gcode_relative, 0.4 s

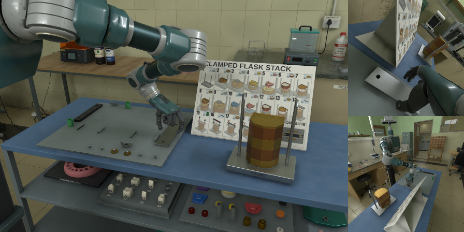R 491 -250 894, -1 -1 -100, -1 -100 1, 60, tips 15 9 124, 24 84 126, 6 84 125, -10 40 66, -22 39 59. Base. Camera -450 -585 1397, 86 29 -41, 31 -95 -2

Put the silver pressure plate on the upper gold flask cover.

G91 G1 X2.3 Y0.7 Z0.0 A0.0 B0.0 C0.0 S59.4
